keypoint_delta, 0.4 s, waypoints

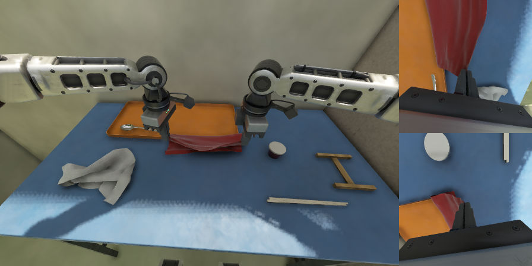R 144 357 320, 0 100 1, -6 1 -100, 2. L -110 356 340, 0 100 1, -28 1 -96, 2. Base. Camera 468, 0 71 70, 100 0 0

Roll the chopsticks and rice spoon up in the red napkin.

R498412459500500495501500504 L497414457504500503497501496 B500500500
